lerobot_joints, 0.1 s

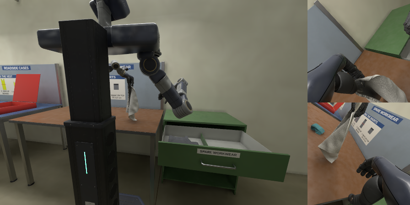R joints 75 41 -58 96 86 -82 -53, 471 -261 1032, 20 28 -94, 55 76 34, 57, tips 15 11 125, 21 83 125, 4 83 126, -13 84 122, -27 85 110. L joints 34 74 -66 109 52 -78 34, 506 40 1148, 17 -10 -98, -84 50 -20, 0, tips 15 -38 126, 21 -53 126, 4 -53 125, -13 -47 121, -28 -49 109. Torso joints 659. Base. Camera -540 -328 1199, 97 14 -18, 15 -99 1
{"right_j1.pos": 75.1, "right_j2.pos": 41.2, "right_j3.pos": -58.1, "right_j4.pos": 96.1, "right_j5.pos": 85.9, "right_j6.pos": -81.8, "right_j7.pos": -52.8, "right_grip.pos": 59, "right_thumb_x.pos": 15.2, "right_thumb_y.pos": 10.9, "right_thumb_z.pos": 124.5, "right_index_x.pos": 20.9, "right_index_y.pos": 83.2, "right_index_z.pos": 125.4, "right_middle_x.pos": 4.3, "right_middle_y.pos": 82.6, "right_middle_z.pos": 125.5, "right_ring_x.pos": -13.0, "right_ring_y.pos": 83.7, "right_ring_z.pos": 121.6, "right_little_x.pos": -27.5, "right_little_y.pos": 85.0, "right_little_z.pos": 109.6, "left_j1.pos": 34.0, "left_j2.pos": 73.5, "left_j3.pos": -65.6, "left_j4.pos": 109.4, "left_j5.pos": 52.3, "left_j6.pos": -78.4, "left_j7.pos": 34.4, "left_grip.pos": 0, "left_thumb_x.pos": 14.6, "left_thumb_y.pos": -37.7, "left_thumb_z.pos": 125.6, "left_index_x.pos": 21.3, "left_index_y.pos": -53.1, "left_index_z.pos": 126.5, "left_middle_x.pos": 4.4, "left_middle_y.pos": -53.1, "left_middle_z.pos": 125.1, "left_ring_x.pos": -12.7, "left_ring_y.pos": -46.7, "left_ring_z.pos": 121.3, "left_little_x.pos": -28.1, "left_little_y.pos": -49.2, "left_little_z.pos": 108.8, "t1.pos": 659.0, "forward.pos": 0.0, "left.pos": 0.0, "turn_left.pos": 0.0}

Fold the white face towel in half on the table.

{"right_j1.pos": 75.1, "right_j2.pos": 41.1, "right_j3.pos": -58.1, "right_j4.pos": 96.1, "right_j5.pos": 85.9, "right_j6.pos": -81.8, "right_j7.pos": -52.8, "right_grip.pos": 59, "right_thumb_x.pos": 15.1, "right_thumb_y.pos": 11.1, "right_thumb_z.pos": 124.4, "right_index_x.pos": 21.3, "right_index_y.pos": 83.5, "right_index_z.pos": 125.6, "right_middle_x.pos": 4.3, "right_middle_y.pos": 82.5, "right_middle_z.pos": 125.5, "right_ring_x.pos": -13.0, "right_ring_y.pos": 83.8, "right_ring_z.pos": 121.7, "right_little_x.pos": -27.3, "right_little_y.pos": 84.9, "right_little_z.pos": 109.7, "left_j1.pos": 34.0, "left_j2.pos": 73.5, "left_j3.pos": -65.6, "left_j4.pos": 109.4, "left_j5.pos": 52.3, "left_j6.pos": -78.4, "left_j7.pos": 34.5, "left_grip.pos": 0, "left_thumb_x.pos": 20.2, "left_thumb_y.pos": -79.9, "left_thumb_z.pos": 102.9, "left_index_x.pos": 18.7, "left_index_y.pos": -28.4, "left_index_z.pos": 114.9, "left_middle_x.pos": 4.8, "left_middle_y.pos": -43.0, "left_middle_z.pos": 120.2, "left_ring_x.pos": -12.6, "left_ring_y.pos": -47.1, "left_ring_z.pos": 121.5, "left_little_x.pos": -28.0, "left_little_y.pos": -49.2, "left_little_z.pos": 108.8, "t1.pos": 659.1, "forward.pos": 0.0, "left.pos": 0.0, "turn_left.pos": 0.0}
